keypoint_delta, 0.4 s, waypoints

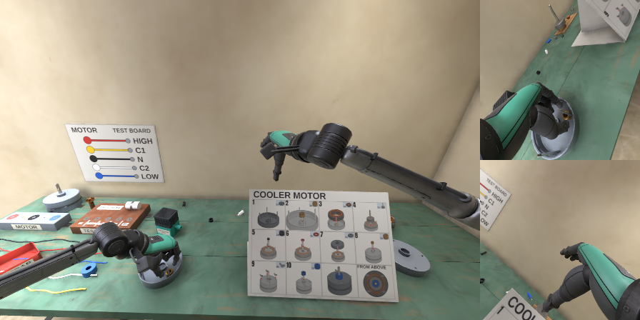R 92 188 475, -15 82 55, -21 -57 79, 96, tips 15 -12 123, 21 106 124, 4 106 125, -13 107 122, -28 104 102. L -218 507 370, 0 100 -1, -57 -1 -82, 17, tips 15 -25 124, 15 -69 125, 6 -43 75, -10 -40 66, -21 -39 60. Base. Camera 1366, 0 37 93, 100 -1 0

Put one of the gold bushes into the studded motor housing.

R500500500t500500500i500500500m500500500r500500500l500500500 L501518503503500503497500496t500499500i500500500m500501500r500500500l500500500
